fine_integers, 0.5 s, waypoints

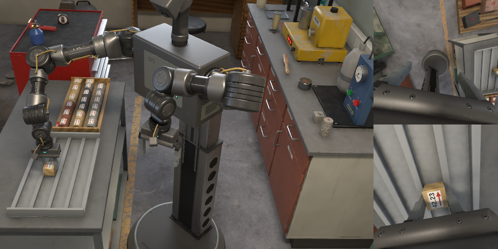R 498 -330 871, 1 0 -100, 72 -70 0, 45. L 386 247 1242, 0 0 -100, 34 -94 0, 110. Base. Camera 1066 949 2128, -60 -52 -61, -69 73 5
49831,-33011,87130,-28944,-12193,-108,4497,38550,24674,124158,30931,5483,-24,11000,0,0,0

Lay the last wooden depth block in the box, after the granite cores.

45513,-35723,94130,-30092,-8881,31,2927,38525,24641,124165,30929,5483,-16,11000,-1,-2,-7
